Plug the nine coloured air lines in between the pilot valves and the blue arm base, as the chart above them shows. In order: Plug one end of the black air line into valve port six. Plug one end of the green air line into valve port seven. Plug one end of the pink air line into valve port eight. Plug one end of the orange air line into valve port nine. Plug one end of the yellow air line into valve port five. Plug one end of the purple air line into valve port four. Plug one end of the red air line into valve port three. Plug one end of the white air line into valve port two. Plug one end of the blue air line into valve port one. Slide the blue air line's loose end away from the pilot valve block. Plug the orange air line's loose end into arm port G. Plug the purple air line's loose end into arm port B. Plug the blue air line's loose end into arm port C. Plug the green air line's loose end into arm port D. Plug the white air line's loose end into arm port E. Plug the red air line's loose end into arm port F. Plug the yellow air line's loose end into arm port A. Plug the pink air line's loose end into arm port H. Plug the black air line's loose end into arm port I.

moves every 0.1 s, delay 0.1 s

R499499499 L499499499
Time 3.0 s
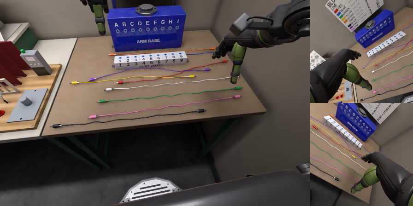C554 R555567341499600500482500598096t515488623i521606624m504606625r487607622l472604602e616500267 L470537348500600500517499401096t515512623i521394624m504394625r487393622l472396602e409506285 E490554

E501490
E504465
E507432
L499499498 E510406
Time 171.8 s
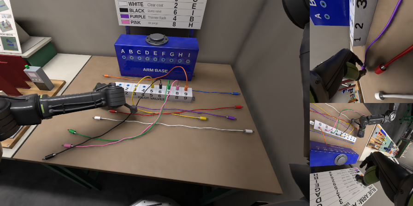C549 R520504390489559580432554451015t515526624i515568625m506544574r490540566l479539560e561505311 L437618362428569502498500400002t516465624i516441626m507455563r490457556l478458551e408563298 E492549

Lt500505500i499495500
Lt499509500i499491499m500502503r500502504l501502503
Lt499506500i499494499m500503505r500501503l500501503
Li500497500m500500506r500502507l500501504
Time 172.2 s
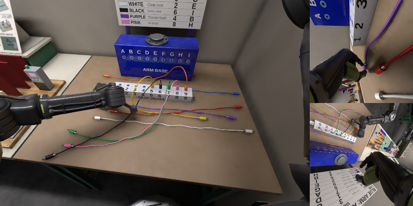C549 R520504390489559580432554451015t515526624i515568625m506544574r490540566l479539560e561505311 L437618362428569502498500400010t516470624i515436626m507455563r490457557l478458552e408563298 E492549

L501498499m500500504r500500504l500501502
L501494499500500499500r500501503l501502504
L500489499500500498500t500500501m500500502r500500502
L500484499500500495500m500500502r500500502l501501503
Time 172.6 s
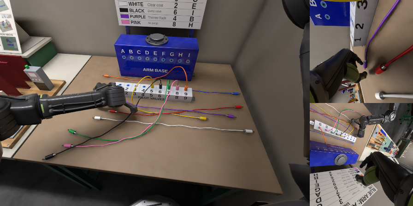C549 R520504390489559580432554451015t515526624i515568625m506544574r490540566l479539560e561505311 L437618362428570502498500400014t515474624i515432626m507457569r490459562l478460556e408563298 E492549

L501481499500500491500m500500502r500500502l500500502
L501483498500500486500m500500502r500500502
L501486499499500482500m500500502
L501487499499500480500m500500502r500501501
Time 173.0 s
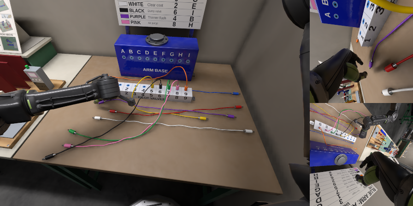C549 R520504390489559580432554451015t515526624i515568625m506544574r490540566l479539560e561505311 L438611362438578502498500400014t515474625i515432626m507457571r490459565l479461559e403560295 E492549

L501488499500500480500m500500502e481496486
L501489498500500481500
L502490499500500482500
L501498499499500485500
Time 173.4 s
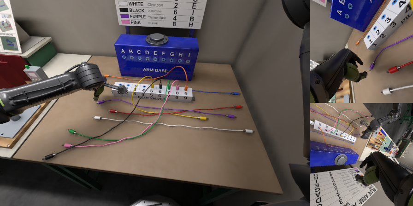C549 R520503390489559580431553451015t515526624i515568625m506544574r490540566l479539560e560504311 L440607362463593501498500400014t515474625i515432626m507457573r490460566l478461559e396558289 E492549

L501507499499499489500
L500511499
L501510499
L501506499
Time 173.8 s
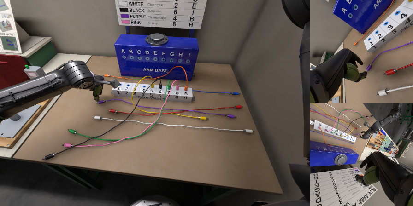C549 R520503390489559580432554451015t515526624i515568625m506544574r490540566l479539560e560504311 L441609362479598500498499400014t515474625i515432626m507457574r490460566l478461559e392561286 E492549

hold
hold
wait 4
L501498500
hold
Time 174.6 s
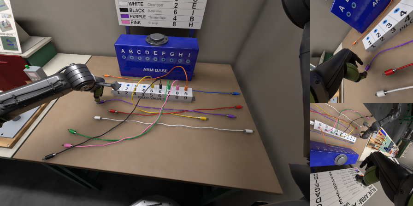C549 R520503390489559580432554451015t515526624i515568625m506544574r490540566l479539560e560504311 L441611362478598500498500400014t515474625i515432626m507457574r490460566l478461559e392562286 E492549

hold
L500499499
L500500499500499501500
L500501500500497504500
L501503501499494507500
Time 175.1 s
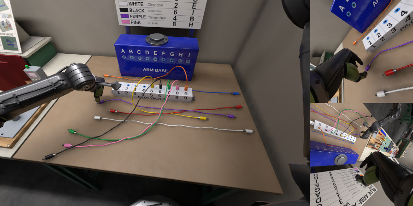C549 R520503390489559580432554451015t515526624i515568625m506544574r490540566l479539560e560504311 L441611362477597499500499400014t515474625i515432626m507457574r490460566l478461559e393562286 E492549

L502504502499491511500
L502505503499489513500
L502505503499488513500
L502505503498488514500
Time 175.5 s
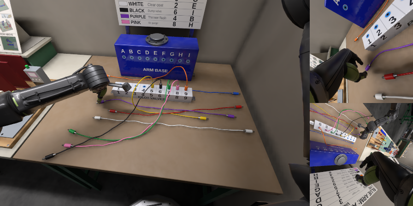C549 R520503390489559580432554451015t515526624i515568625m506544574r490540566l479539560e560504311 L440613363463593494514499401014t515474625i515432626m507457574r490460566l478461559e400562292 E492549

L502505503498489514500
L501506502498491514500e529500516
L501509501497494515500e529501514
L502509501497496515500e530503513
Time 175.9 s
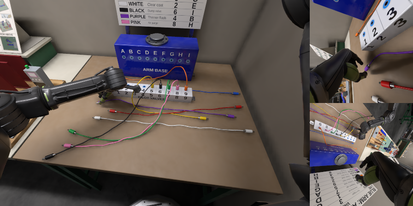C549 R520503390489559580432554451015t515526624i515568625m506544574r490540566l479539560e560504311 L440616364446583484529500404014t515474625i515432626m507457574r490460566l478461559e412563300 E492549

L502510500496498514500
L501509499497500510500
L501508499499501505500
L500505499500501502500
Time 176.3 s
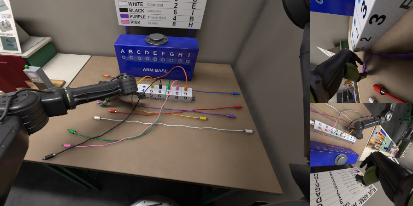C549 R520504390489559580431553451015t515526624i515568625m506544574r490540566l479539560e560505311 L440620364433571478531500405014t515474625i515432626m507457574r490460566l478461559e422564304 E492549

hold
hold
hold
Lt501494500i500506500
hold
